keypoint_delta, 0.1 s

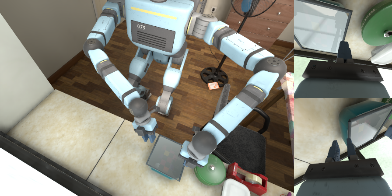R 30 664 275, 29 88 -39, 85 -42 -32, 23. L 185 653 172, -10 99 -8, 90 6 -43, 0. Camera 771, 2 80 61, 100 -3 0

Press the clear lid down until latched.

R516503507518474460479492478 L489501493491499487491499488
